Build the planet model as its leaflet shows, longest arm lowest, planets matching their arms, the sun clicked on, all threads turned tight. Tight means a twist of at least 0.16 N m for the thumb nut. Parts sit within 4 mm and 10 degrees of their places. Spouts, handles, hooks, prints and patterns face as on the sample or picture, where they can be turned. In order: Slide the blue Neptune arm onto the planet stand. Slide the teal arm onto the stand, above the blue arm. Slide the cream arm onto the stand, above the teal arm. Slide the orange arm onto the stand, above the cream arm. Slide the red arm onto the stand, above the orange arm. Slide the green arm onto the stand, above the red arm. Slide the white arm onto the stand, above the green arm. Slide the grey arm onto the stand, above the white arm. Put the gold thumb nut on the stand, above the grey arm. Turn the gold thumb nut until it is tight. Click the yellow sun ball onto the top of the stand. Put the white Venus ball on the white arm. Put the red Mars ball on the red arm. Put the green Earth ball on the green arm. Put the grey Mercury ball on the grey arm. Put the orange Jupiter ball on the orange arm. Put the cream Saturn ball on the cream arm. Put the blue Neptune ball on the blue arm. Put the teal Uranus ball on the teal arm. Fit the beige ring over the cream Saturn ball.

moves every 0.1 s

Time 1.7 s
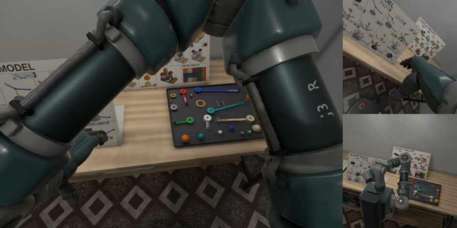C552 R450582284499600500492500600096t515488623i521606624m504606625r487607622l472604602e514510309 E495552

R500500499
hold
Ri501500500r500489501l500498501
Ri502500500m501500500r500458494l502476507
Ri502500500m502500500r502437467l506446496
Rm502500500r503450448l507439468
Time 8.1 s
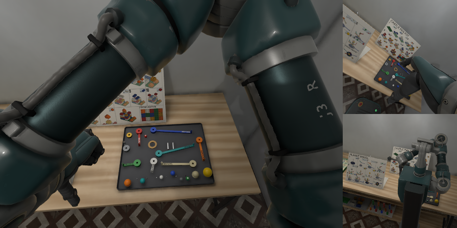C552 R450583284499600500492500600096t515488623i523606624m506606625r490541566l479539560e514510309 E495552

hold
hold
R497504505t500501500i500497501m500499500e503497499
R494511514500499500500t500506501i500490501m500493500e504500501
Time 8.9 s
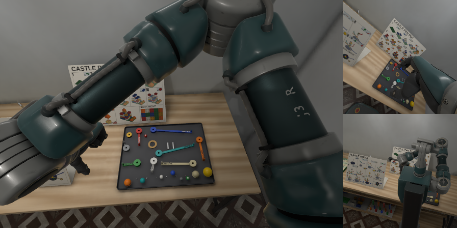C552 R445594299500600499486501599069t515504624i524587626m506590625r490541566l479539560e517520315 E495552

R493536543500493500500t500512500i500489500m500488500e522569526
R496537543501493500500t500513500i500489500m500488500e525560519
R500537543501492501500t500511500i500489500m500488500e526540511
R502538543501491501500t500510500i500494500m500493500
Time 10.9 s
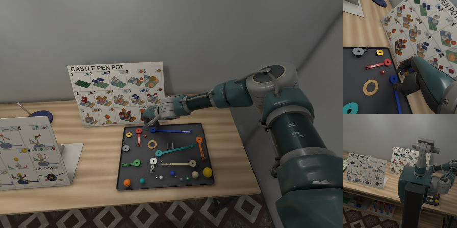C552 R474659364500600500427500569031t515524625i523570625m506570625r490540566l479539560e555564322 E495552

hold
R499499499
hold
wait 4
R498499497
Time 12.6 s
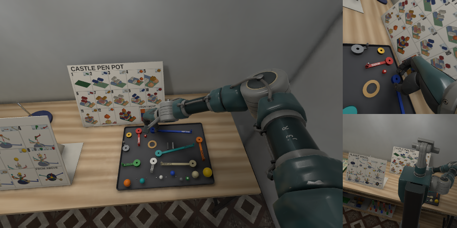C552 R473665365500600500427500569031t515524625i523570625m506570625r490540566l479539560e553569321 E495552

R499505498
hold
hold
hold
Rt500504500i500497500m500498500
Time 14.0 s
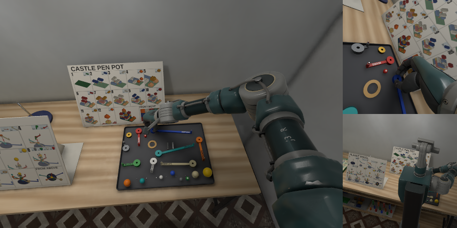C552 R473666365500600500427500569015t516534623i523562624m506565625r490540562l479539556e553570321 E495552

R501500497t500506499i500498500m500496499r500500497l500500498
R502500495t500507498r500501497l500501498
R503500493l500501498
R502500492t500504499m500496499r500501498l500501498
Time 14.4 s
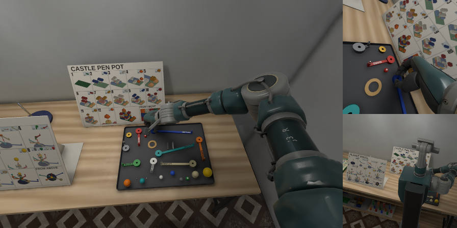C552 R474666364500600501428499569013t516535623i523560624m506565625r491541559l479540553e555570321 E495552

R502500494t500502499i500501500m500497499r499501498
Rt500500499i500502500m500498499r499501499l500501499
R500500498t500499500i500503501r499501501l500500501
Rt500501500i500501501r500500502
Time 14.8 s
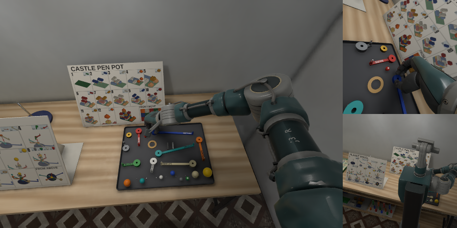C552 R474666362500600500427500569015t515533623i523563625m506565625r490542558l478541553e556571320 E495552

Rt500506499i500498500m500497499r500500501
Rt501507498i500497499m500496499r500501499l500501499
Rr500501498
Rt500504499i500500499m500497499r500501498l500501498
Rt500502499i500502500m500498499r500500499l500500499
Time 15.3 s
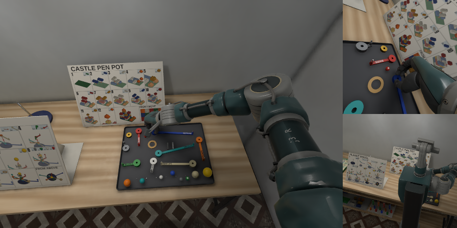C552 R474666362500600500427500569013t516534623i523560624m506565625r490543557l478542552e556571320 E495552

Rt500497500i500505501m500501500r500500502l501498502
Rt499492500i500508501m500504500r500498506l501497505
Rt499490501i500508501m500505501r500499505l500499504
Rl500500503
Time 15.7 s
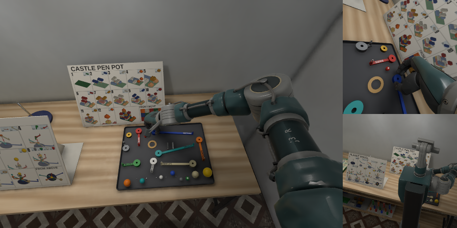C552 R474666362500600500427500569028t515526624i523569625m506569625r490541562l478539556e556571320 E495552

Rr500500502
Rr500500502l501500502
Rr500500502
R500501499r500500502l500500502
R501505499
R501508498r500499501l500500501
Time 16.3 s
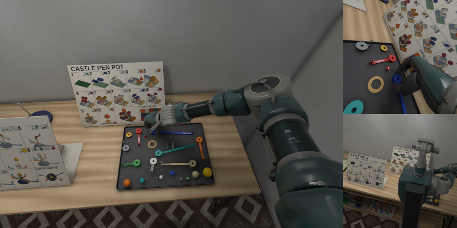C552 R475667362500600500427500569031t514524624i523570625m506570626r490541565l478539559e556571320 E495552

R501508498r500499501
R501505499
R500503499
hold
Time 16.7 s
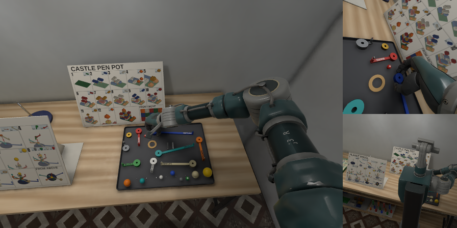C552 R475669362500600501427499569031t514524624i523570625m506570625r490540566l478539559e556573320 E495552

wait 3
Ri501501500m500501500
hold
Rt501500500
hold
hold
Rt500504500i500496500m500496500
hold
R500501498t500505500i500496500m500495500
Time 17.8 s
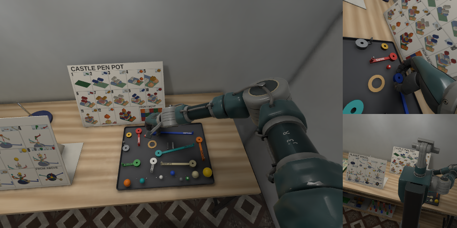C552 R475669363500600501428499569027t515526624i524568625m506567625r490540566l478539559e556573320 E495552

Rt500499500i499495500m500498500
Rt500499500i499495500m500500499
Rt500501500i499500500m500499500
Rt501510498i500497499m500496499r500500499
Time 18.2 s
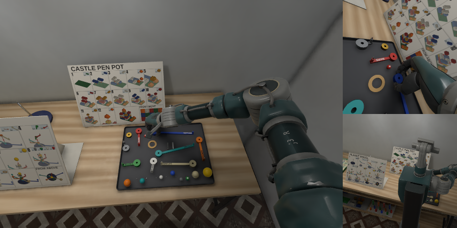C552 R475669362499600501427499569026t515525625i523566626m506567625r490540566l478539559e556573320 E495552

Rt502518496i499494498m500492498r500500497l501500497
Rt502521494i499491497m499490496
Ri499490497r500500497
Rt501519494m499489496r500500497l501501498
Rl501501498
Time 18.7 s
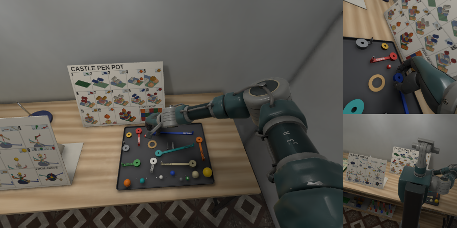C552 R475669362500600500428499569022t516529624i524565625m505566625r490540561l479540555e556573320 E495552

Ri498490497r500500497l500500498
Rl500500498
Rr500501497l500500498
hold
Rr500501498l500501498
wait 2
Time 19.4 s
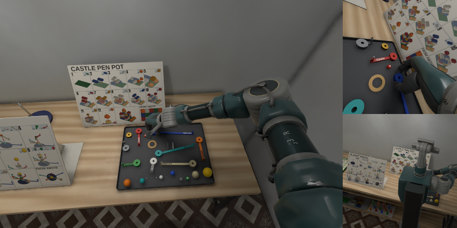C552 R475669362500600500427499569022t515529624i524565625m505565625r490541557l478541551e556573320 E495552

R501492499t500519494r499501499l500501499
R502480499
R504462499500501500500e509470504
R506450498r500502499
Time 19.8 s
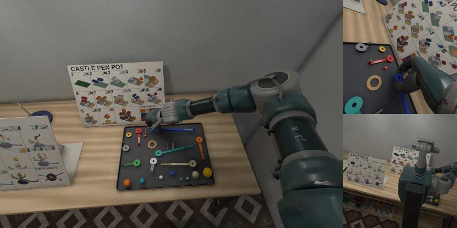C552 R477660362500600500428499569022t514529624i524565625m505566625r490542556l478542551e558568320 E495552

R507442498500502500500
R508440498
R507439498e513452496
R507438499499501499500e511451494
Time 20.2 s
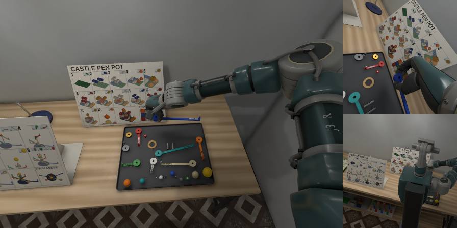C552 R480636362499600501429499570022t514529624i524565625m505566625r490543556l478542551e565550319 E495552

R508439499499502499500e512454491
R508439498500502500500e514459488
R509440498500502500500e514462486
R508439498e513466485
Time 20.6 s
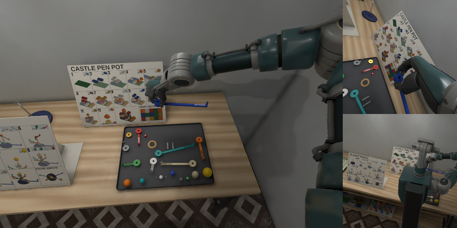C552 R484612362500600500431499572022t514529624i524565625m505566625r490543556l478542551e571533315 E495552

R507441499500502500500e512470485
R506446498e511476486
R505459498e508483489
R504472499
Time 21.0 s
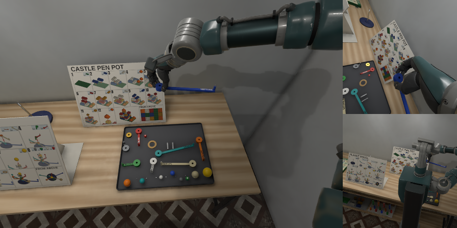C552 R486593361499600501432499573022t514529624i524565625m505566625r490543556l478542551e576523309 E495552

R502486499499501499500
hold
hold
R498500499
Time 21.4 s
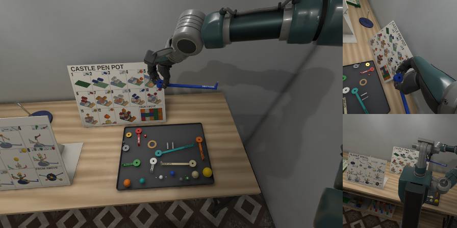C552 R487590361500600500433500574022t514529624i524565625m505566625r490543556l478542551e576521308 E495552

hold
B501504503
B504513511
Rt503519494 B509527524
B515541538
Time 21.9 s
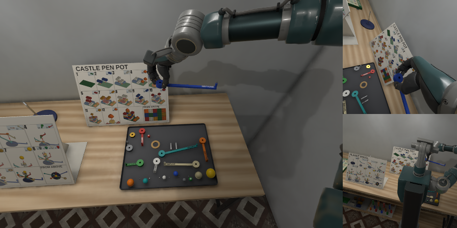C552 R486590362500600500433500574022t514529624i524565625m505566625r490543556l478542551e573521309 E495552

B518553548
B520560554
B520562556
B520560554
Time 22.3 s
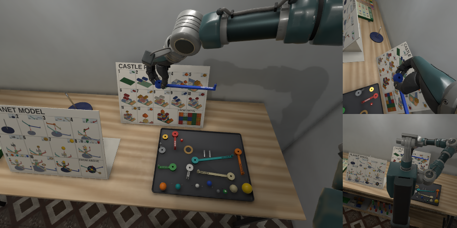C552 R486591361500600500433501574022t515529624i524565625m505566625r490543556l478542551e575521308 E495552

B518554549
B515545541
B511533530
B506518517
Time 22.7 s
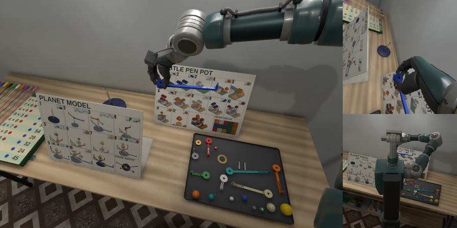C552 R488590361500600500433501574022t515529624i524565625m505566625r490543556l478542551e578521307 E495552

B504508508
B507509512
B516521524
B526535539
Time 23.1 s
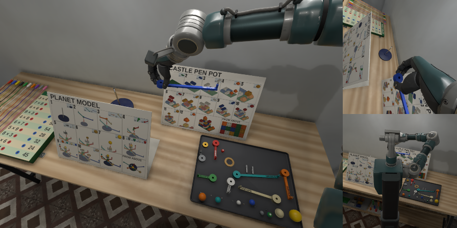C551 R487590362499600500433499574022t515529624i524565625m505566625r490543556l478542551e574521310 E495552

B534546550
B538553557
B538555559
B536553556
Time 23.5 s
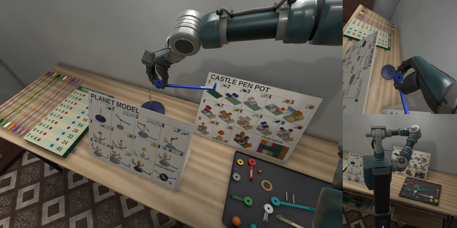C552 R486591361500600499433501574022t515529624i524565625m505566625r490543556l478542551e575521308 E495552

Rt501519494 B533546550
B527537541
B519526530
B510514517
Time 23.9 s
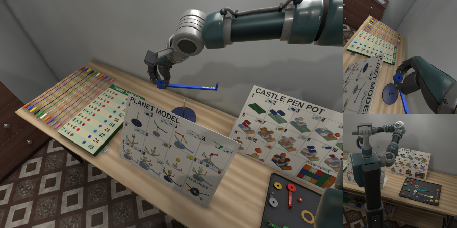C552 R488590360500600500433501574022t515529624i524565625m505566625r490543556l478542551e578521307 E495552

hold
hold
hold
hold
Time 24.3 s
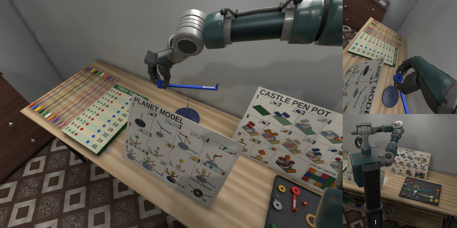C552 R487590361500600500433500574022t514529624i524565625m505566625r490543556l478542551e576521308 E495552

hold
hold
hold
hold
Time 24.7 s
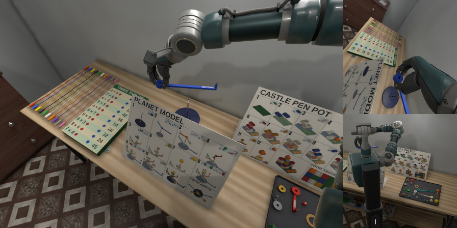C552 R487590361500600500433500574022t514529624i524565625m505566625r490543556l478542551e576521308 E495552

hold
hold
E497500
E481502
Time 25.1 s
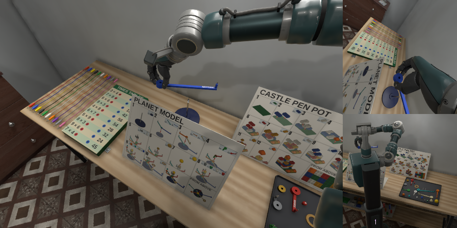C552 R487590361500600500433500574022t514529624i524565625m505566625r490543556l478542551e576521308 E495552

E452505
E417509
E384513
E362515
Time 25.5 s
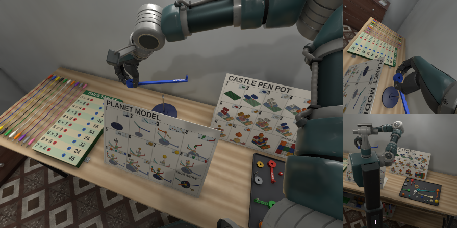C553 R455590355500600500416500554022t514529624i524565625m505566625r490543556l478542551e554521326 E481553

E353516
E360515
E381513
E415510
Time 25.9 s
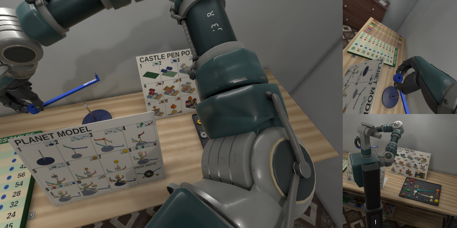C557 R397589314500600500400500500022t514529624i524565625m505566625r490543556l478542551e496520344 E448557

hold
hold
hold
hold
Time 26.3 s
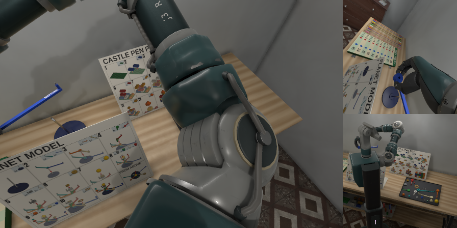C558 R385589296500600500401500483022t514529624i524565625m505566625r490543556l478542551e478519342 E438558

hold
Rm501489495
hold
R498501501
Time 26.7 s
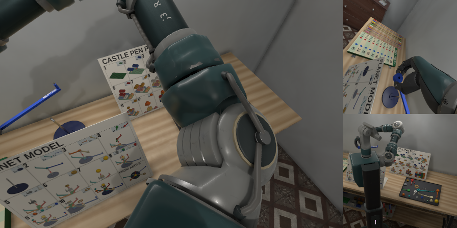C558 R385589296500600500401500483022t514528624i524565625m507566625r490543556l478542551e477519342 E438558

R493506506
R487513515
R482522525
R481529534
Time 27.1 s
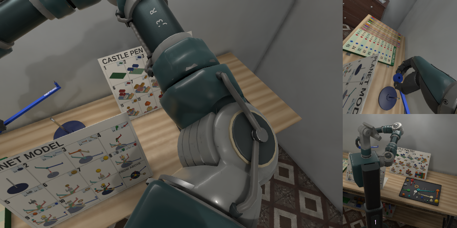C558 R379595304500600500401500483022t514528624i524565625m507566625r490543556l478542551e475524343 E438558

R484533540e495526506
R491534542
R499535543
R507535542
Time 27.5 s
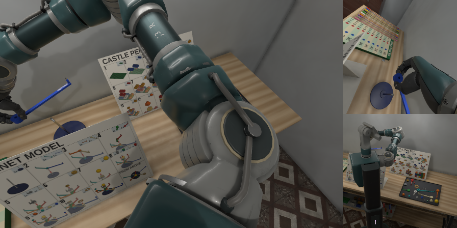C558 R376609321501600500401500483022t514528624i524565625m507566625r490543556l478542551e475535346 E438558

R513533539
R515528531e513518509
R512522520
R507514510
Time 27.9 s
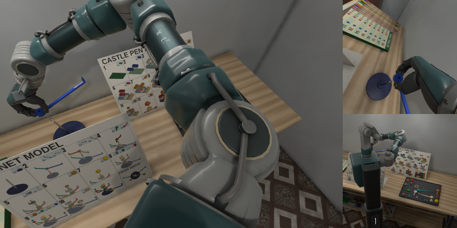C558 R380620332500600500401500483022t514528624i524565625m507566625r490543556l478542551e480542350 E438558

R503507503
hold
hold
hold
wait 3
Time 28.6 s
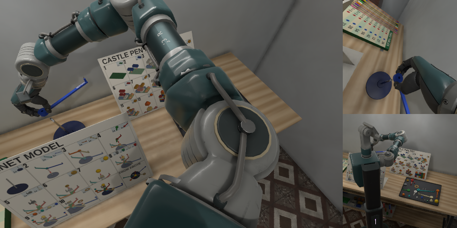C558 R381621333500600500401500483022t514528624i524565625m507566625r490543556l478542551e481544350 E438558

R501505497501502501500
R500512497502504501500
R500517497502504501500
R500517498502503500500
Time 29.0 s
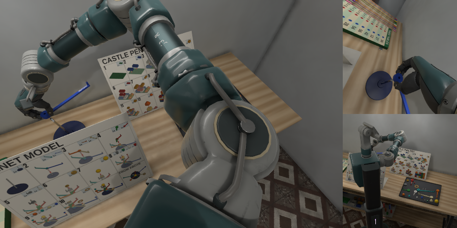C558 R380626333499600502401499488022t514528624i524565625m507566625r490543556l478542551e479544350 E438558

R501515498
R501512498
R501511498
R501513499
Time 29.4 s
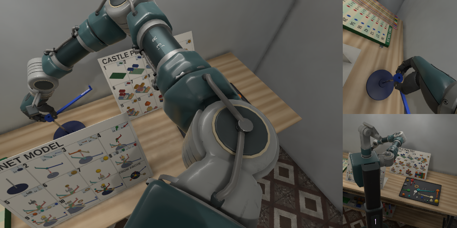C558 R380632333499600503401500488022t514528624i524565625m507566625r490543556l478542551e478546349 E438558

R501518498t503519494m499489496e493509497
R502523498e492513497
R501523499497500500500e496516498
R501522499494500500500
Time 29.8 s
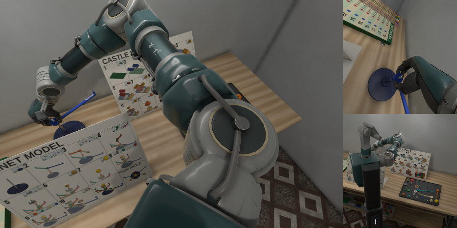C558 R381641333500600500401500488022t515528624i524565625m506565625r490543556l478542551e476551348 E438558

R501525500490500499500
R501530500487500499500
R501534500485500498500
R501534500485500498500
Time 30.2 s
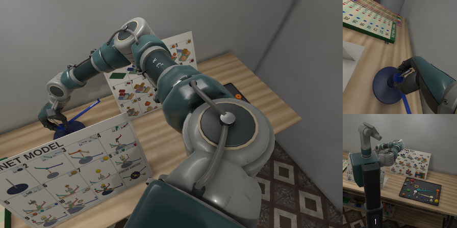C558 R380653333502598483401500489022t515528624i524565625m506565625r490543556l478542551e477566347 E438558

R501531500487499499500
R501527500489500499500
R501521499493500499500
R502514498496500500500
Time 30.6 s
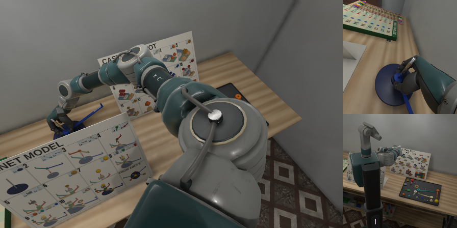C558 R380663334503595470401500488022t515528624i524565625m506565624r490543556l478542551e476581342 E438558

R502507497
hold
R502501497500500499500
hold
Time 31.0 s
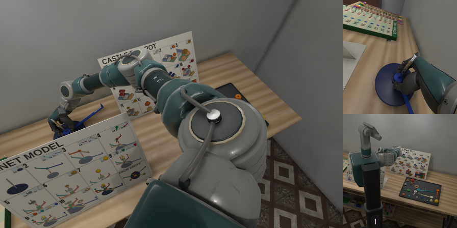C558 R380663334503595469401499489022t515528624i524565625m506565624r490543556l478542551e476583341 E438558

hold
R501501498t500510498i499495499m500495499
R500500499t500501500i500501500m500499500
Rt500499500m500501500
Rt500499500i500502500m500502500
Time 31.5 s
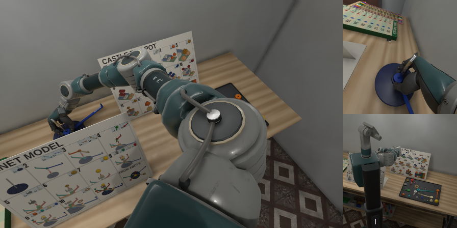C558 R380663334503595469401499488025t515526625i524566625m506566624r490543556l478542551e475583341 E438558

Rt500499500i500502500m500503500
Rt500498499i500503500m500503500
Rt500497499m500503500
Ri500502500m500501500r500499501l500499501
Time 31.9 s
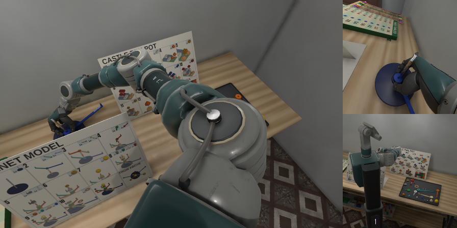C558 R380664334503595469401500488030t515524624i524569625m506569624r490543556l478542551e475583341 E438558

R500498499t500499500m500501501r500499502
R500497500i500501500r500498506l501498505
Rr500499504l501499504
Ri500501500m500501500r500499506l501499506
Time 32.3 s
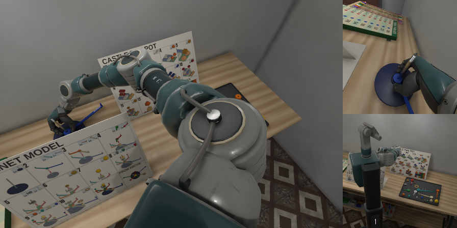C558 R380663334503595469401500488032t515523624i524570625m506570625r490541560l478540555e475582341 E438558

Rr500499505
Rl500499504
hold
R501498498t500502500i500499500m500499500r500500501
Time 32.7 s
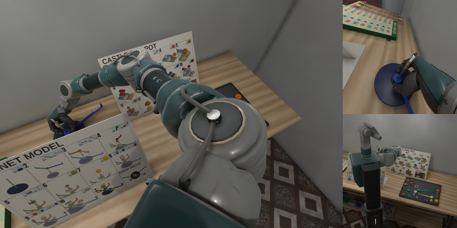C558 R380663334503595469401500488033t515523624i524571625m506571625r490540565l478539560e475582341 E438558

R501496498t501508499i499496499m500496499r500500499l501500499
R501491498503500500500t500502500i500498500m500499500r500500501l501500500
R501485498506500501500t500498500i500501500e502481509
R500475497510500501500t499496501r500500501
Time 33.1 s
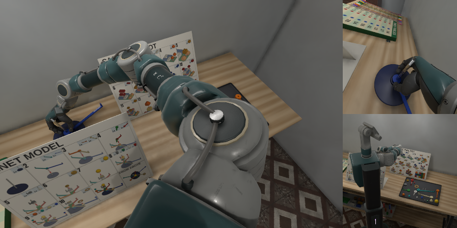C558 R380659334503596474401499488030t515525624i524569625m506570625r490540566l479539560e476579343 E438558

R501465495514500502500
R501459495517500502500t500499500
R502458494517500502500
R502464495514500501500e497457503
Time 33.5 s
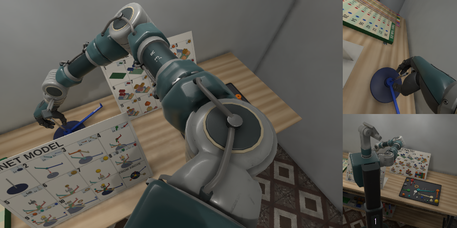C558 R380644334500600495401499488032t515523624i524570625m506570625r490540566l479539560e476558348 E438558

R501472496510500501500e501475502
R502475498506500500500e504486503
R501470498e507485503
R502465499e510484504
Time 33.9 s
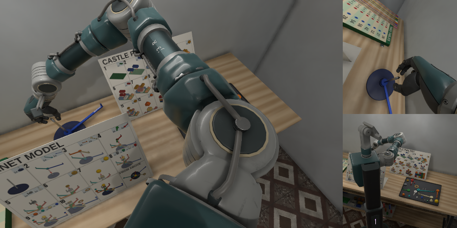C558 R380633333499600503401499488032t515523624i524570625m506570625r490540566l479539560e478550349 E438558

R506468501500497500500e513486505
R515475506500493500500
R525481512499488500500
R535490516499484500500
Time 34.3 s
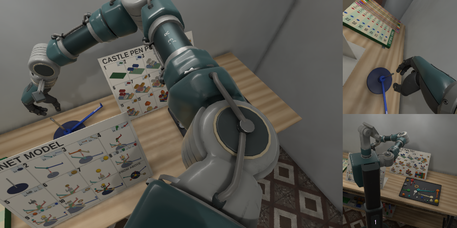C558 R387623337499600502403499477032t515523624i524570625m506570625r490540566l479539560e486545352 E438558

R541496518499481500500
R544500518500480500500
R545503517500480499500
R545504516499479499500
